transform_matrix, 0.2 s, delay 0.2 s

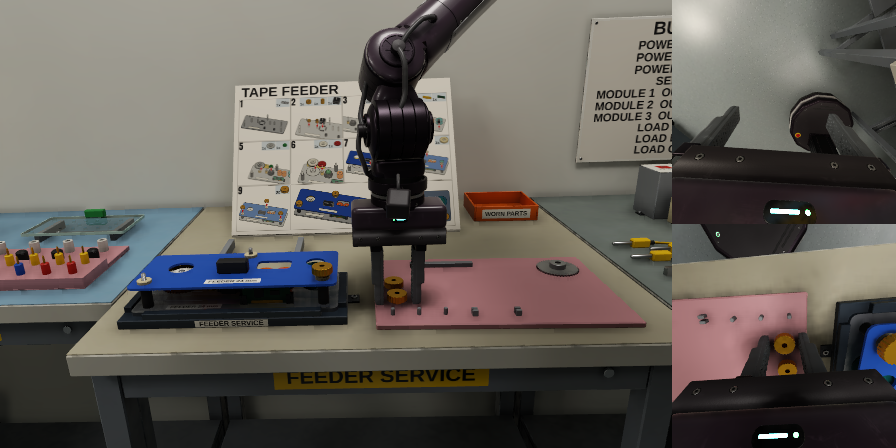R 315 -206 21, 0 0 -100, 77 64 0, 36. L 486 355 158, 0 0 -100, 0 -100 0, 110. Base. Camera -14 278 307, 63 -71 -31, -76 -65 -4
right matrix: -0.641 0.768 0.000 0.315 0.768 0.641 -0.002 -0.206 -0.001 -0.001 -1.000 0.021; gripper: 0.036
left matrix: 1.000 0.000 -0.002 0.486 0.000 -1.000 -0.002 0.355 -0.002 0.002 -1.000 0.158; gripper: 0.110
base: 0.000 0.000 0.000

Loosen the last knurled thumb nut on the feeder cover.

right matrix: -0.422 0.907 -0.003 0.317 0.907 0.422 -0.002 -0.205 -0.001 -0.003 -1.000 0.051
left matrix: 1.000 0.000 -0.001 0.486 0.000 -1.000 -0.001 0.355 -0.001 0.001 -1.000 0.158
